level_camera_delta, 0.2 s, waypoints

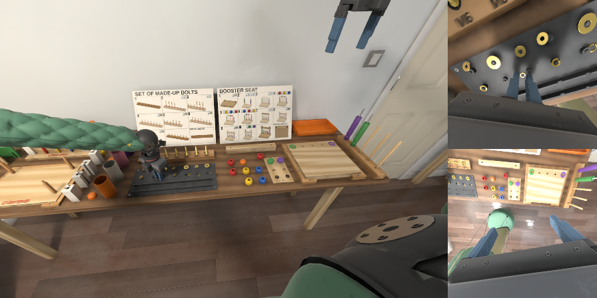R 332 95 530, 0 100 0, 92 0 40, 110. L -292 607 498, 0 100 0, 88 0 -48, 14. Base. Camera 620, 0 66 75, 100 0 0

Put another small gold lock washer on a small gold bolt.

L500500500500500500496
